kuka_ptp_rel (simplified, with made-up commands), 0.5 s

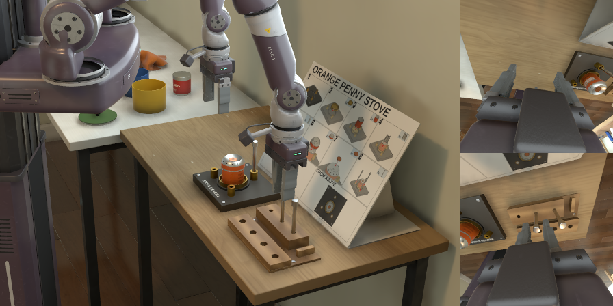R joints -4 54 22 83 -1 21 -22, 478 -164 107, -1 -1 -100, 44 -90 0, 28. L joints 10 10 70 93 0 8 16, 320 235 142, 1 0 -100, 44 -90 0, 80. Torso joints 854. Base. Camera 379 -1568 877, -1 90 -44, 100 2 1

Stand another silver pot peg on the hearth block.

R: PTP_REL {A1 -0.05, A2 0.02, A3 -0.04, A4 -0.03, A5 -0.02, A6 0.10, A7 0.08}
R: GRIP(7.8)
